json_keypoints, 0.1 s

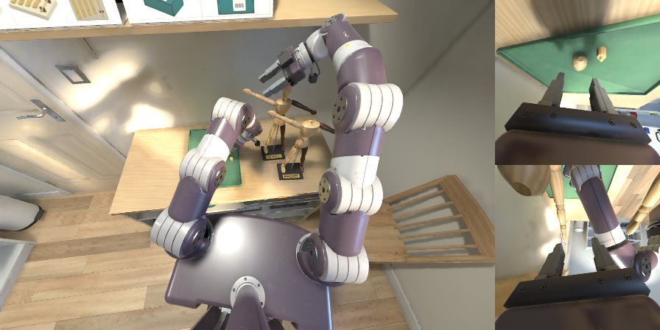R 534 28 463, -12 75 -65, -92 -33 -22, 53. L 546 183 88, 12 55 -83, -98 18 -2, 48. Base. Camera 12 10 802, 51 8 -86, 15 -99 0
{"right": {"points": [548.0, -61.7, 541.0, 567.2, 40.1, 470.4, 500.6, 15.9, 454.7]}, "left": {"points": [531.8, 117.2, 187.2, 512.1, 189.6, 87.5, 579.5, 177.4, 88.8]}, "base": [0.0, 0.0, 0.000]}

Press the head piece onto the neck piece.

{"right": {"points": [548.2, -61.6, 541.0, 567.3, 40.2, 470.3, 500.6, 15.9, 454.6]}, "left": {"points": [537.0, 114.4, 168.5, 515.4, 186.1, 68.7, 583.0, 174.7, 69.4]}, "base": [0.0, -0.3, 0.000]}
